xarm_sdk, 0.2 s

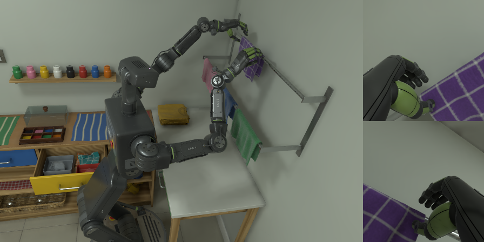R 646 -5 888, 100 -4 6, -6 0 100, 34, tips 15 22 124, 21 71 125, 4 71 125, -12 72 122, -28 74 110. L 699 207 904, 73 -22 -64, -62 18 -77, 33, tips 15 -23 125, 21 -71 125, 4 -71 125, -13 -72 122, -28 -74 109. Base. Camera -199 -962 1383, 36 71 -60, 92 -39 10
right.set_servo_cartesian([646.3, -5.3, 887.7, 86.8, -0.1, 87.9])
right.set_gripper_position(297)
right.move_thumb(15.2, 22.4, 124.4)
right.move_index(21.2, 71.2, 125.1)
right.move_middle(3.7, 70.8, 125.3)
right.move_ring(-12.1, 72.0, 122.0)
right.move_little(-27.5, 73.8, 109.5)
left.set_servo_cartesian([699.4, 207.5, 904.2, -130.0, -0.3, -106.6])
left.set_gripper_position(295)
left.move_thumb(15.0, -22.5, 124.6)
left.move_index(21.2, -70.9, 125.5)
left.move_middle(3.6, -70.9, 125.3)
left.move_ring(-12.7, -71.5, 121.9)
left.move_little(-27.7, -74.0, 109.5)
base.move(0.0, 0.0, 0.0)

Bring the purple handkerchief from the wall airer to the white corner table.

right.set_servo_cartesian([649.5, -6.0, 887.6, 86.8, -0.1, 87.9])
right.set_gripper_position(287)
right.move_thumb(15.1, 24.0, 124.4)
right.move_index(21.2, 70.6, 125.1)
right.move_middle(3.7, 70.9, 125.3)
right.move_ring(-12.1, 71.0, 122.0)
right.move_little(-27.6, 74.0, 109.5)
left.set_servo_cartesian([701.8, 206.7, 902.1, -130.0, -0.3, -106.7])
left.set_gripper_position(290)
left.move_thumb(14.9, -22.7, 124.6)
left.move_index(21.2, -70.4, 125.5)
left.move_middle(3.6, -70.8, 125.3)
left.move_ring(-12.8, -71.0, 121.9)
left.move_little(-27.7, -73.8, 109.5)
